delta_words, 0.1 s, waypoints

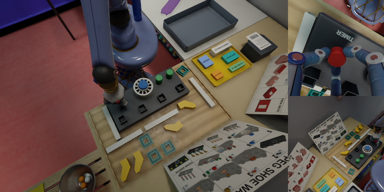R -167 634 253, -6 100 1, 89 5 46, 24, tips 0 -19 146, 18 11 146, -17 10 146. Base. Camera 726, -6 92 40, 100 6 0

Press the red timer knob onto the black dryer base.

R right 1 up 1 tipaway 0 close 15t500520489i474484484m525487485 B501500500
